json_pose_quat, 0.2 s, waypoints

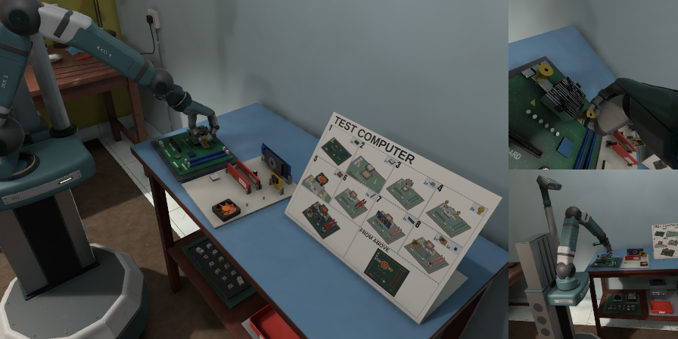R 249 524 67, 16 -3 -99, 14 99 0, 11, tips 16 34 123, 20 62 124, 5 58 125. Base. Camera 1206 -11 735, -64 49 -59, 61 79 0
{"arm": {"position": [0.249, 0.524, 0.067], "rotation": [0.081, 0.072, 0.994, -0.007], "gripper": 0.011, "thumb": [0.016, 0.034, 0.123], "index": [0.020, 0.062, 0.124], "middle": [0.005, 0.058, 0.125]}, "base": [0.000, 0.000, 0.000]}

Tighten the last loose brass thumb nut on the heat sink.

{"arm": {"position": [0.249, 0.524, 0.068], "rotation": [0.048, 0.120, 0.992, -0.005], "gripper": 0.000, "thumb": [0.020, 0.068, 0.106], "index": [0.020, 0.040, 0.115], "middle": [0.005, 0.045, 0.118]}}
